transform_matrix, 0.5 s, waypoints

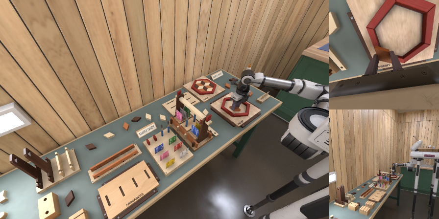R 594 -180 81, 0 0 -100, -5 -100 0, 33. Base. Camera 258 570 809, 58 -37 -72, -57 -82 -4
matrix: 0.999 -0.050 -0.003 0.594 -0.050 -0.999 0.003 -0.180 -0.003 -0.003 -1.000 0.081; gripper: 0.033
base: 0.000 0.000 0.000

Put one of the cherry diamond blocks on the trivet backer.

matrix: 1.000 -0.010 -0.004 0.596 -0.010 -1.000 0.003 -0.189 -0.004 -0.002 -1.000 0.069; gripper: 0.023
